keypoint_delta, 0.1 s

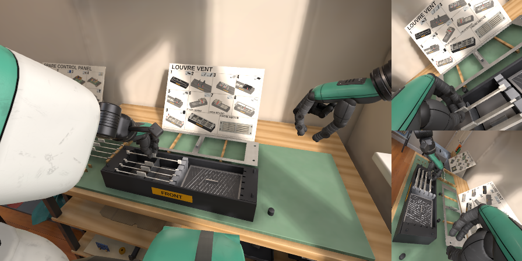R 241 237 372, -13 98 13, -74 -19 64, 15, tips 15 32 124, 23 61 125, 6 62 125, -10 41 66, -21 39 60. L -141 387 501, 4 99 13, -25 13 -96, 0, tips 15 -40 124, 24 -54 126, 6 -55 125, -10 -42 56, -22 -42 51. Base. Camera 499, -1 52 85, 100 1 0

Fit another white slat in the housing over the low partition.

R500500500503501497497499503t500500500l499500499 L500503500t502485495i498507497m500506497r500500500l500500500 B500500500
